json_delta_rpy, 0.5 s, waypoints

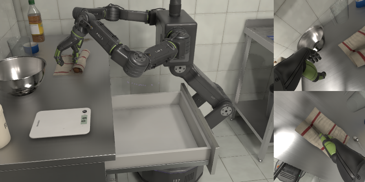R 499 8 974, -58 4 -81, 81 -3 -58, 30, tips 56 104 74, 27 143 97, 4 153 102, -18 145 97, -40 123 85. L 578 252 1041, -1 0 -100, -100 1 1, 46, tips 15 -16 124, 21 -77 126, 4 -77 125, -13 -78 122, -28 -80 109. Base. Camera 379 1450 1572, -9 -86 -51, -99 10 -1

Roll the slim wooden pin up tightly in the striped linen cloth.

{"right": {"position": {"x": -18.8, "y": -1.6, "z": 4.7}, "rotation": {"roll": -0.1, "pitch": 3.3, "yaw": 0.4}, "thumb": {"thumb_x": 0.6, "thumb_y": 0.3, "thumb_z": 0.2}, "index": {"index_x": 0.1, "index_y": -0.3, "index_z": 0.2}, "middle": {"middle_x": 0.0, "middle_y": -0.1, "middle_z": 0.0}, "ring": {"ring_x": -0.1, "ring_y": 0.1, "ring_z": 0.1}, "little": {"little_x": 0.0, "little_y": -0.4, "little_z": 0.3}}, "left": {"position": {"x": -0.2, "y": 0.0, "z": 0.0}, "thumb": {"thumb_x": 0.2, "thumb_y": -0.4, "thumb_z": -0.1}, "index": {"index_x": 0.0, "index_y": 0.1, "index_z": 0.0}, "middle": {"middle_x": 0.0, "middle_y": -0.1, "middle_z": 0.1}, "ring": {"ring_x": 0.0, "ring_y": -0.1, "ring_z": 0.0}, "little": {"little_x": 0.0, "little_y": -0.2, "little_z": 0.0}}, "base": {"forward": -0.4, "left": 0.1, "turn_left": 0.0}}
